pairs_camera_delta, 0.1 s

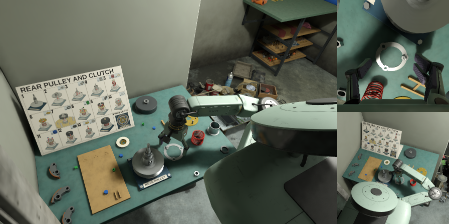R 22 155 993, -7 70 71, -84 -42 34, 101. Base. Camera 1699, 7 -70 -71

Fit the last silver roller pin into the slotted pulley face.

position x=+0 y=+1 z=+2 rotation rx=-0.1 ry=-1.3 rz=-1.5
